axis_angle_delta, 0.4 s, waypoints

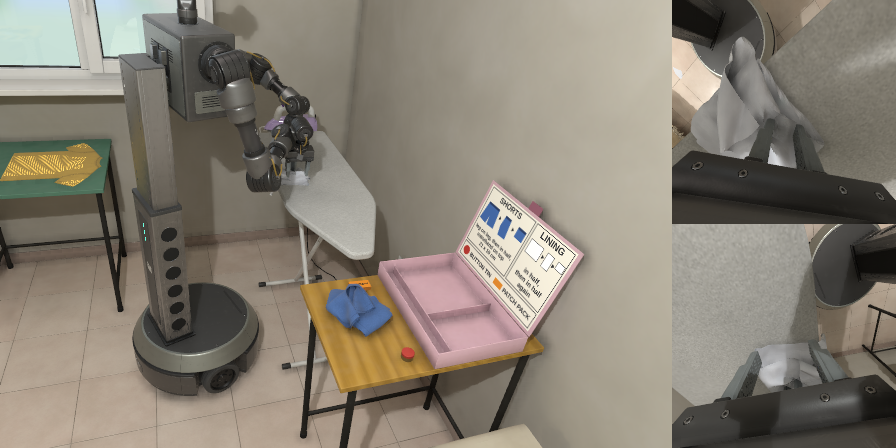R 410 -150 157, 6 16 -98, -95 32 0, 66. L 473 -3 96, -7 -3 -100, 94 34 -7, 28. Base. Camera -595 -1642 1049, 54 65 -53, 80 -59 9

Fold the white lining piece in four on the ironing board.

right position: 0.1 0.0 0.0; rotation: -0.77 0.62 -0.16 0.1
left position: -0.7 -0.2 -0.2; rotation: 0.06 -1.00 0.07 0.1; gripper: 4.3
base: 0.0 0.0 0.0
